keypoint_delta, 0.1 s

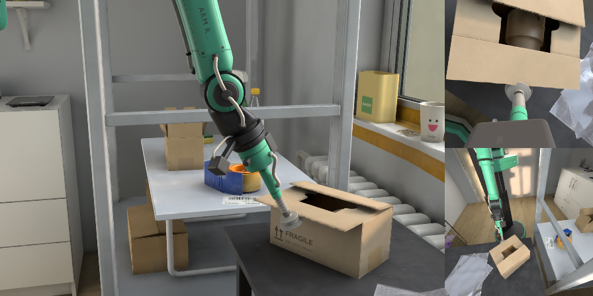R 123 343 780, 45 89 8, 76 -33 -56, 40. Camera 1177, 0 25 97, 100 1 0

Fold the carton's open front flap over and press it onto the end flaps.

R504477502500500501500500501
